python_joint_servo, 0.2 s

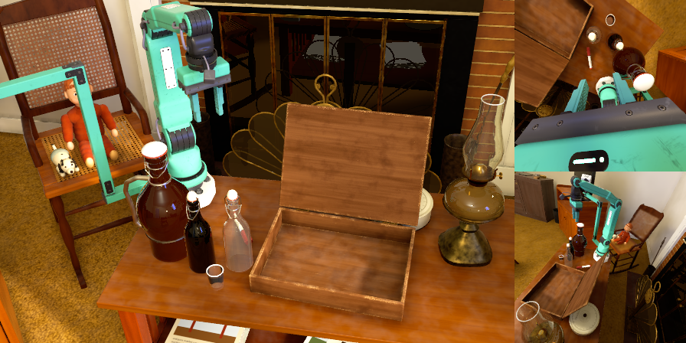R joints 4 -9 86 104 -2, 300 -19 445, -1 0 -100, -2 -100 0, 46. Camera 1433 -479 1129, -73 37 -58, 49 87 -6
arm.servo_j([0.065, -0.151, 1.496, 1.807, -0.043])
arm.gripper.move(0.046)

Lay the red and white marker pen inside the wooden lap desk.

arm.servo_j([0.013, -0.222, 1.740, 1.642, 0.035])
